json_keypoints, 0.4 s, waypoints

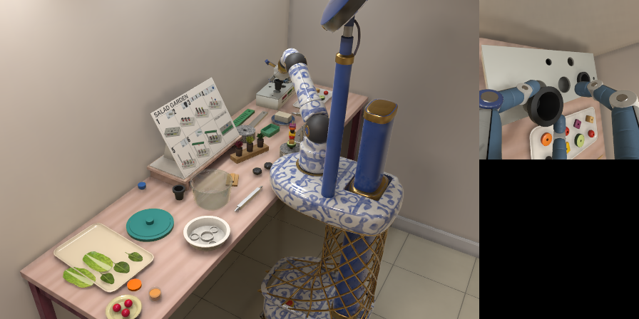R 566 -612 1021, 47 -58 -67, -52 -79 33, 53, tips 0 -36 146, 27 16 146, -31 19 147. Base. Camera -552 1539 2074, 45 -71 -55, -84 -54 0
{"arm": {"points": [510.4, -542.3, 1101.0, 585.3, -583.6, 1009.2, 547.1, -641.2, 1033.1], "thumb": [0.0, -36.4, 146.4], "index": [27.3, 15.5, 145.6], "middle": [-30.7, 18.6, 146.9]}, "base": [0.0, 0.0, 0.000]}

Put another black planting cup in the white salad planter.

{"arm": {"points": [514.6, -546.9, 1100.4, 584.6, -596.5, 1012.2, 555.4, -639.7, 1030.5], "thumb": [0.0, -30.6, 145.5], "index": [25.8, 15.0, 146.0], "middle": [-26.6, 12.1, 145.8]}, "base": [0.1, 0.5, 0.000]}
